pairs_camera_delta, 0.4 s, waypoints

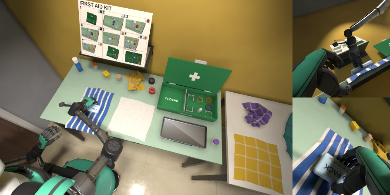R -414 64 1060, -5 46 89, 22 -86 46, 55, tips 15 9 125, 20 78 125, 4 78 125, -12 78 122, -28 88 110. L -591 238 986, 63 -49 60, -22 63 75, 57, tips 15 -11 125, 21 -82 126, 4 -83 125, -13 -83 122, -28 -86 109. Base. Camera 1019, 5 -48 -87

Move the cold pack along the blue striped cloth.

R: position x=-12 y=+38 z=-18 rotation rx=+0.0 ry=+0.2 rz=+0.4 grip=-15 thumb thumb_x=-1 thumb_y=+25 thumb_z=-3 index index_x=+0 index_y=-13 index_z=-2 middle middle_x=+0 middle_y=-8 middle_z=-2 ring ring_x=+0 ring_y=-3 ring_z=+0 little little_x=+0 little_y=+1 little_z=+0 | L: position x=+0 y=+0 z=+0 grip=+1 thumb thumb_x=+0 thumb_y=+1 thumb_z=+0 index index_x=+0 index_y=+0 index_z=+0 ring ring_x=+0 ring_y=+0 ring_z=+0 | base forward=+0 left=+0 turn_left=+0.0
